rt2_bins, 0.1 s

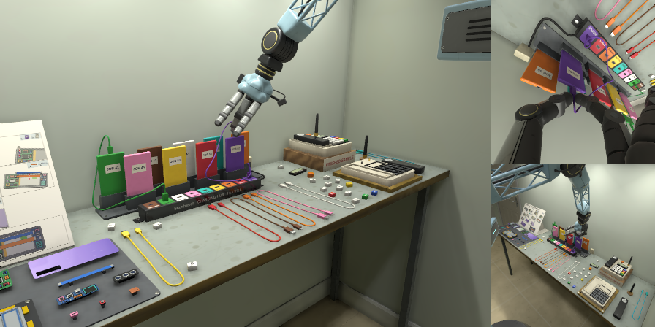R 734 517 1014, 10 46 -88, -95 32 5, 1, tips 0 -12 174, 30 126 156, 0 12 177, -30 126 155. Base. Camera -398 589 1231, 95 -9 -29, -9 -100 0

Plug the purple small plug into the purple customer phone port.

0 128 128 127 128 128 128 255 128 128 128 128 128 128 128 128 128 128 128 128 128 128 128
